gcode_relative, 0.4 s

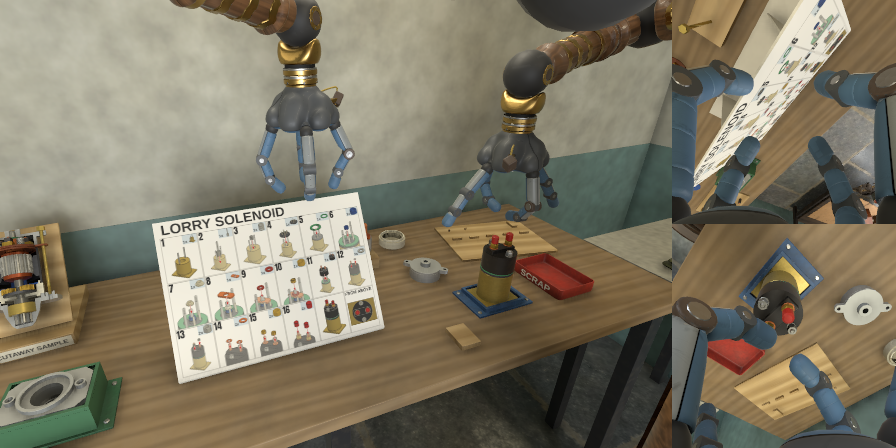R 406 -15 222, 0 0 -100, 100 0 0, 25, tips 0 -23 162, 135 0 166, 0 22 161, -135 0 166. L 504 385 319, 0 0 -100, -17 -99 0, 83, tips 0 51 179, 52 0 179, 0 -51 178, -52 0 179. Base. Camera -191 553 569, 86 -28 -43, -32 -95 -3

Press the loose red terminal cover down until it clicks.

T1 G91 G1 X0.8 Y-9.3 Z35.3 A0.0 B0.0 C0.0 S49.4
T1 M100 (thumb) 0.0 -2.5 1.1
T1 M100 (index) 5.1 0.0 -4.9
T1 M100 (ring) -7.5 0.0 -5.6
T2 G91 G1 X0.0 Y0.0 Z0.0 A0.0 B0.0 C0.0 S83.3
